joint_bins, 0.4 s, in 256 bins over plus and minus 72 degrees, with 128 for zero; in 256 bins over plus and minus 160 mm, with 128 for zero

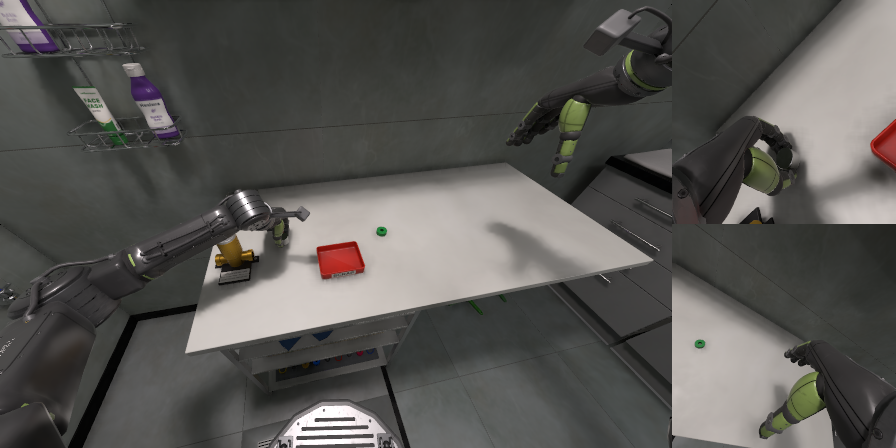R joints 101 66 -59 98 -99 98 -151, 474 -365 307, 0 0 -100, 100 0 0, 96, tips 15 -12 123, 21 106 124, 4 106 125, -13 107 122, -28 104 102. L joints 63 38 -67 103 39 -80 58, 548 145 15, 0 0 -100, -100 2 0, 24, tips 15 -27 124, 24 -67 125, 6 -64 125, -10 -43 56, -22 -42 51. Torso joints 303. Camera 104 -3 492, 72 -1 -69, -2 -100 0

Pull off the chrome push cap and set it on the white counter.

128 128 128 128 128 128 128 255 128 128 128 128 128 128 128 128 128 128 128 128 128 128 128 127 128 128 128 127 129 128 24 128 124 127 128 130 127 128 129 128 128 128 128 128 128 128 128
